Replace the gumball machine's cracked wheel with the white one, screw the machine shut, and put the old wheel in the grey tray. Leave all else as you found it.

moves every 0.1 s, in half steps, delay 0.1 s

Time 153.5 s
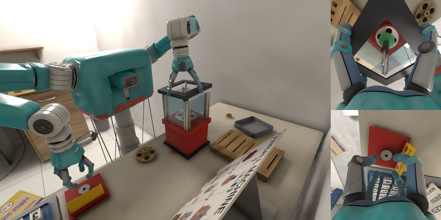C527 R421595335500600500511500401046t500471623i530500623m500529623r470500623e356510332 L514549396507600499423505436126t500583616i583500617m500417617r417500616e530494466

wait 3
L498498502502500498500
L498500502504500496500
L498504500
L498506500502500498500
L498506502
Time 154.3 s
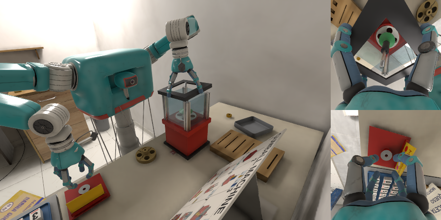C527 R421595335500600500511500401046t500471623i530500623m500529623r470500623e356510332 L514550396509600501423507436126t500583616i583500617m500417617r417500616e530494465

L498506502
L500506504
L504502506
L508500507498500502500
L506500506494500504500
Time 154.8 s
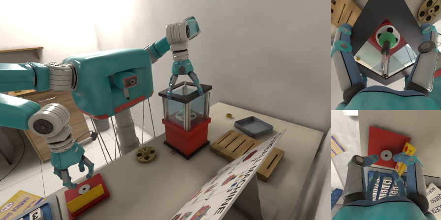C527 R421595335500600500511500401046t500471623i530500623m500529623r470500623e356510332 L515552397508600501423507436126t500583616i583500617m500417617r417500616e531495466

L502500504492500507500
L502500500494502506500
L504498494496502504500
L504500494496500504500
L502502498498500506500
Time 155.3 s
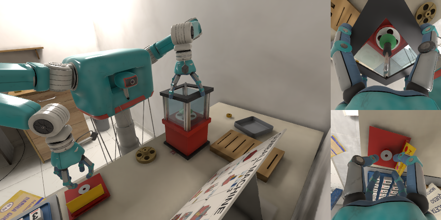C527 R421595335500600500511500401046t500471623i530500623m500529623r470500623e356510332 L516553396503600496423500436126t500583616i583500617m500417617r417500616e533496468

L498502500498500506500
L494498496
L490498495502500500500
L492498497506500498500
L496500500508500497500
